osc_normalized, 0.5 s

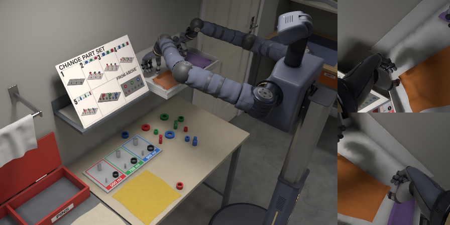R 686 -101 445, -14 1 -99, 99 -3 -14, 27, tips 15 26 124, 21 68 125, 4 68 125, -12 68 122, -28 70 110. L 705 116 443, -11 0 -99, -99 8 11, 27, tips 15 -26 125, 22 -67 126, 4 -68 125, -13 -68 122, -27 -70 109. Base. Camera -308 1377 1431, 46 -64 -62, -79 -61 4

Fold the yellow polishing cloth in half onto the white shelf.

[-0.035, 0.000, 0.028, -0.004, -0.041, 0.014, 0.09, 0.000, -0.066, 0.002, 0.000, 0.069, 0.000, -0.002, 0.065, 0.000, 0.000, 0.059, 0.000, 0.000, 0.074, 0.000, -0.030, -0.002, 0.026, 0.004, -0.037, 0.007, 0.14, 0.001, 0.057, -0.001, -0.006, -0.065, 0.000, -0.002, -0.061, -0.002, 0.003, -0.059, 0.000, -0.001, -0.065, 0.000, 0.000, 0.000, 0.000]
